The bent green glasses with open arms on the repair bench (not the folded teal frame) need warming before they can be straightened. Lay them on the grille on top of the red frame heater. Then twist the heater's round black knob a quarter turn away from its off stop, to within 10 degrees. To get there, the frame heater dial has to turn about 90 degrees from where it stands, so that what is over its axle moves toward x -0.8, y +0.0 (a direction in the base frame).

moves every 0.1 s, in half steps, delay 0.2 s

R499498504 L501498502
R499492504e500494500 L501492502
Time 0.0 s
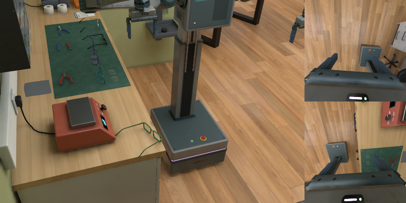C539 R491675589500600500405500468110e424654638 L697699631500600500405500469110e702584699

R499478504e500480500 L501478502e499480498
R499460503e499454504 L501460504e500464500
R499446503e498424513 L501446504e500450500
R499440504e498416513 L499442504e499444498
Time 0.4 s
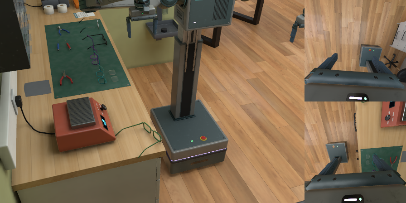C539 R491672589500600500405500468110e424650639 L697696630500600500405500469110e702581699

R501446504e502458493 L499448504e500446494
R501462504e502484487 L501462502e500460494
hold
L500494500
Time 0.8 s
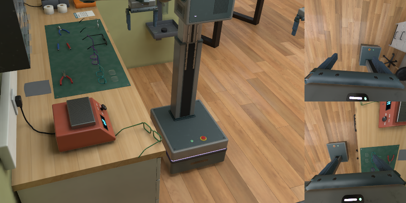C539 R491663589500600500405500468110e424641639 L697687631500600500405500469110e702572699

hold
hold
hold
R499496504
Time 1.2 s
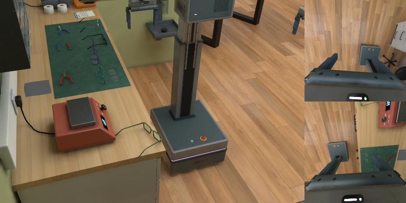C539 R491662588500600500405500468110e424641638 L697687630500600500405500469110e702571698

R499498496497500499500e501506497
R497500480495498497500e501520491
R496502461491496492500e506538479
R491504442489496491500e509548476
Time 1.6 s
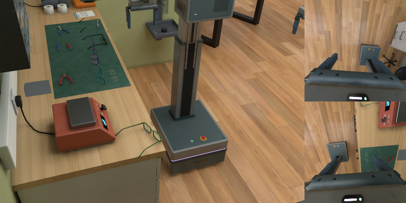C539 R491662588501600499405500468110e424642638 L697686631500600500405500469110e702571699

R489508423484494489500e513562468
R486512408481494487500
R483518392478494486500
R479526380478494486500
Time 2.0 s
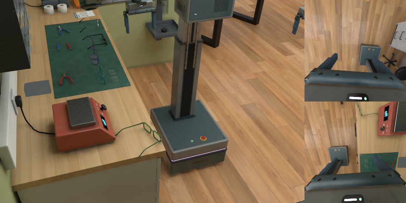C539 R489664575507599491406504465110e426651633 L697686631500600500405500469110e702571698

R478538370477494489500
R478550366478494491500
R480564363481494494500
R483576367484494495500
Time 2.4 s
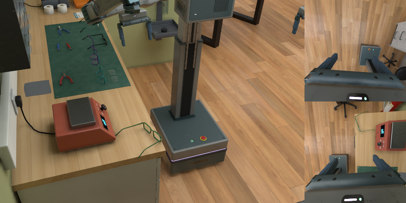C539 R486670553515597480408506461110e432668624 L697686631500600500405500469110e702571699

R491592372489494499500
R500604380492492503500
R512616391497490505500
R523622404501488508500
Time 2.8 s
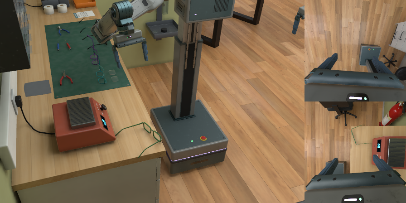C539 R483685531518595474410506457110e446686613 L697686631500600500405500469110e702571699

R534626419504486511500
R546624434506484513500
R552618449508482512500
R557608462510482511500
